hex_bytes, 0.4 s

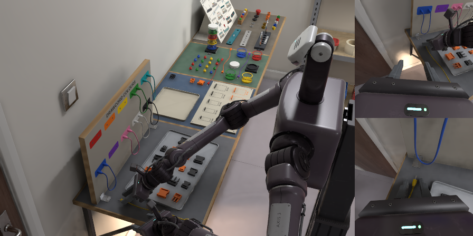R -209 1263 1074, -72 70 0, 1 0 100, 29. L -122 1155 875, -55 59 59, 73 0 68, 56. Base. Camera 1276, 0 63 78, 100 0 0

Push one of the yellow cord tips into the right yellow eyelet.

7C380885C800800800FFF8008008008008008007CC800800800
